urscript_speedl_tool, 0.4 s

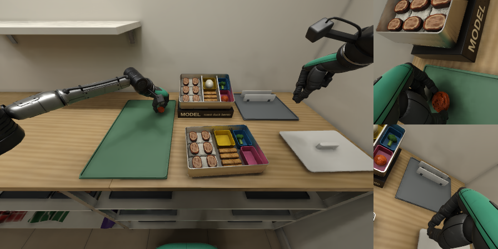R 337 196 338, -1 100 1, 26 0 97, 0, tips 14 38 124, 18 49 125, 6 44 71, -10 41 64, -22 39 57. L -130 363 518, -19 97 17, -64 1 -77, 20, tips 15 -22 124, 15 -71 125, 7 -44 69, -10 -41 61, -21 -40 56. Base. Head 0 34. Camera 399, 0 67 74, 100 0 0

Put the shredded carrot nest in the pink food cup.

speedl(in_tool([0.000, 0.000, 0.000, 0.00, 0.00, 0.00]), a=5) # right
rq_move(254) # right
set_thumb([0.000, 0.000, 0.000]) # right
set_index([0.000, 0.000, 0.000]) # right
set_middle([0.000, 0.000, 0.000]) # right
set_ring([0.000, 0.000, 0.000]) # right
set_little([0.000, 0.000, 0.000]) # right
speedl(in_tool([-0.028, -0.001, -0.106, 0.00, -0.01, 0.02]), a=5) # left
rq_move(241) # left
set_thumb([0.000, 0.000, 0.000]) # left
set_index([0.000, 0.000, 0.000]) # left
set_middle([0.000, 0.000, 0.000]) # left
set_ring([0.000, 0.000, 0.000]) # left
set_little([0.000, 0.000, 0.000]) # left
set_base([0.000, 0.000, 0.000])
set_head([0.00, 0.00])
